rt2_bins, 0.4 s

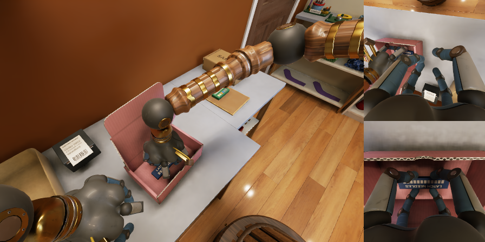R 624 62 21, 0 0 -100, 67 74 0, 50, tips 0 -35 178, 35 -1 178, -1 35 178, -36 0 178. L 547 253 166, 1 -35 -94, -73 63 -24, 35, tips 0 42 181, 13 0 179, 0 -13 179, -49 1 183. Base. Camera 379 229 623, 44 -46 -77, -73 -68 -1

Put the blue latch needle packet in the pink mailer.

0 128 128 128 128 128 128 183 129 118 131 139 124 132 123 140 132 116 135 132 128 128 128 128 128 128 210 128 128 128 128 128 128 128 128 128 128 128 128 128 128 128
